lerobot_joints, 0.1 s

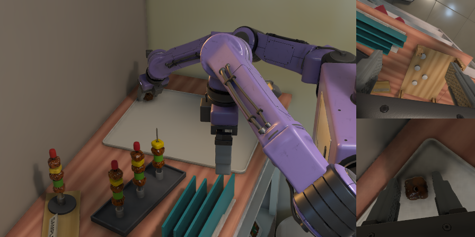R joints 93 41 29 37 -55 -43 -114, 641 -645 26, 31 -45 -84, -82 -57 0, 48. L joints 152 49 70 116 94 124 -159, 342 164 402, 0 0 -100, 0 100 0, 94. Torso joints 819. Base. Camera 313 1070 1089, 11 -82 -56, -99 -11 -3
{"right_j1.pos": 93.1, "right_j2.pos": 41.3, "right_j3.pos": 28.7, "right_j4.pos": 36.8, "right_j5.pos": -55.2, "right_j6.pos": -43.2, "right_j7.pos": -113.8, "right_grip.pos": 52, "left_j1.pos": 151.8, "left_j2.pos": 49.4, "left_j3.pos": 69.9, "left_j4.pos": 116.1, "left_j5.pos": 93.9, "left_j6.pos": 123.6, "left_j7.pos": -159.4, "left_grip.pos": 100, "t1.pos": 819.1, "forward.pos": 0.0, "left.pos": 0.0, "turn_left.pos": 0.0}

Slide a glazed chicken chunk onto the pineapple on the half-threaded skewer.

{"right_j1.pos": 93.1, "right_j2.pos": 41.3, "right_j3.pos": 28.7, "right_j4.pos": 36.7, "right_j5.pos": -55.2, "right_j6.pos": -43.2, "right_j7.pos": -113.8, "right_grip.pos": 33, "left_j1.pos": 151.8, "left_j2.pos": 49.4, "left_j3.pos": 69.9, "left_j4.pos": 116.1, "left_j5.pos": 93.9, "left_j6.pos": 123.6, "left_j7.pos": -159.4, "left_grip.pos": 100, "t1.pos": 819.1, "forward.pos": -0.1, "left.pos": 0.0, "turn_left.pos": 0.0}
